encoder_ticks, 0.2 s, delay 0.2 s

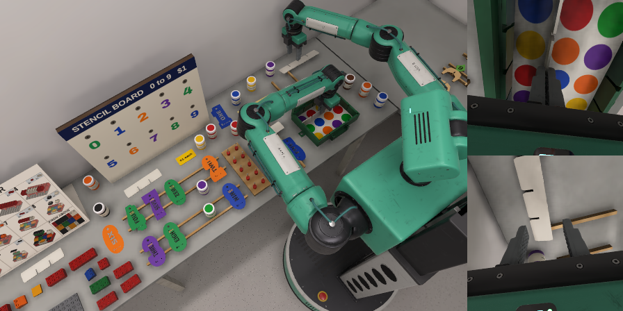R joints 90 17 -99 41 -80 92 -67, 780 -226 85, -14 0 -99, -99 0 14, 49. L joints 90 -3 -101 86 90 -79 0, 499 -155 42, 0 0 -100, -100 -2 0, 2. Torso joints 568. Base. Camera 4 526 1221, 40 -20 -89, -55 -83 -7
3076,2244,924,2509,1135,3096,1283,49,3068,2013,900,3025,3076,1149,2049,2,568,0,0,2048

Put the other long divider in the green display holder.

3024,2220,919,2458,1121,3047,1262,49,3067,2012,899,3024,3076,1149,2048,0,568,0,0,2048
